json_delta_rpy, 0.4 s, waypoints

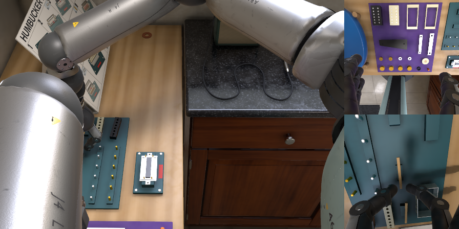R 599 -374 28, 5 0 -100, 100 8 5, 13, tips 0 -16 145, 23 103 129, 0 15 147, -23 103 129. L 485 -28 256, 0 0 -100, 0 -100 0, 126, tips 0 76 145, 23 -74 147, 0 -74 147, -23 -74 147. Base. Camera 311 150 769, 7 -66 -75, -100 -10 0

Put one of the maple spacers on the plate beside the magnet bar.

{"right": {"position": {"x": 0.0, "y": 0.6, "z": -9.4}, "rotation": {"roll": 0.0, "pitch": -0.1, "yaw": 0.0}, "grip": 0.01, "thumb": {"thumb_x": 0.0, "thumb_y": 6.3, "thumb_z": 0.0}, "index": {"index_x": 0.0, "index_y": 0.2, "index_z": -0.4}, "middle": {"middle_x": 0.0, "middle_y": -6.4, "middle_z": 0.1}, "ring": {"ring_x": 0.0, "ring_y": 0.2, "ring_z": -0.4}}, "left": {"position": {"x": -0.1, "y": 0.0, "z": 0.0}, "rotation": {"roll": -0.1, "pitch": 0.0, "yaw": 0.0}}, "base": {"forward": 0.0, "left": 0.1, "turn_left": 0.0}}
